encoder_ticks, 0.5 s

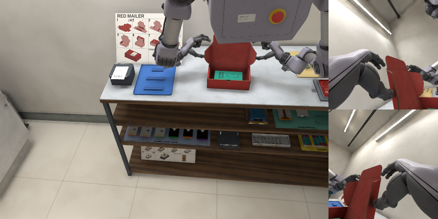R joints -8 18 74 139 -73 -102, 377 -138 174, 35 90 -28, 41 12 90, 71, tips 15 2 124, 24 88 125, 5 88 125, -11 40 66, -27 38 60. L joints 10 14 56 126 -90 -94, 415 114 175, 8 -96 -27, -36 23 -90, 71, tips 15 -2 124, 24 -88 125, 5 -88 125, -11 -40 66, -27 -38 59. Torso joints 673. Base. Camera -842 209 987, 70 10 -71, 5 -99 -9
1962,2250,2886,3628,1213,886,71,15,2,124,24,88,125,5,88,125,-11,40,66,-27,38,60,2161,2205,2684,3477,1026,974,71,15,-2,124,24,-88,125,5,-88,125,-11,-40,66,-27,-38,59,673,0,0,2048

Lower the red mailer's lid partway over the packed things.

2005,2259,2897,3523,1217,1145,68,15,5,124,24,88,125,5,88,125,-11,40,66,-27,38,60,2231,2195,2642,3370,1000,1183,68,15,-6,124,24,-88,125,5,-89,125,-12,-40,66,-27,-38,59,673,0,0,2048
